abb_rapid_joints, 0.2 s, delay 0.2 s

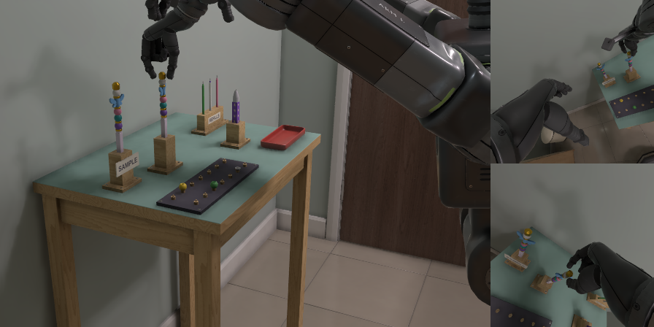R joints 123 30 -111 75 -97 66 -123, 666 -195 214, 0 0 -100, 99 -17 0, 8, tips 8 31 125, 22 64 125, 7 44 74, -10 40 66, -22 41 59. L joints 131 24 -82 90 87 -96 66, 501 54 377, 0 0 -100, -100 0 0, 96, tips 15 12 123, 21 -106 124, 4 -106 125, -13 -107 122, -28 -104 102. Torso joints 206. Camera 155 1012 507, 24 -90 -36, -96 -26 1
T_ROB_R: MoveAbsJ [123.0,30.4,-111.5,74.9,-97.4,65.7,-123.3], vmax, fine, tool0;
T_ROB_R: g_MoveTo 7.8;
T_ROB_R: Set_thumb [8.5,31.2,124.8];
T_ROB_R: Set_index [22.1,64.0,125.4];
T_ROB_R: Set_middle [6.7,44.0,73.8];
T_ROB_R: Set_ring [-10.0,40.4,65.8];
T_ROB_R: Set_little [-21.6,40.5,59.3];
T_ROB_L: MoveAbsJ [131.2,23.7,-82.5,90.4,87.0,-96.3,66.4], vmax, fine, tool0;
T_ROB_L: g_MoveTo 96.0;
T_ROB_L: Set_thumb [15.0,12.0,123.1];
T_ROB_L: Set_index [21.1,-105.6,124.2];
T_ROB_L: Set_middle [4.0,-106.2,125.3];
T_ROB_L: Set_ring [-12.5,-106.9,121.5];
T_ROB_L: Set_little [-28.1,-104.4,102.2];
Set_torso [205.6];

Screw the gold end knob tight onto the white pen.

T_ROB_R: g_MoveTo 0.0;
T_ROB_R: Set_thumb [8.1,43.1,123.9];
T_ROB_R: Set_index [23.9,51.7,124.0];
T_ROB_R: Set_middle [6.7,43.9,73.9];
T_ROB_R: Set_ring [-10.0,40.4,65.0];
T_ROB_R: Set_little [-21.4,40.5,59.4];
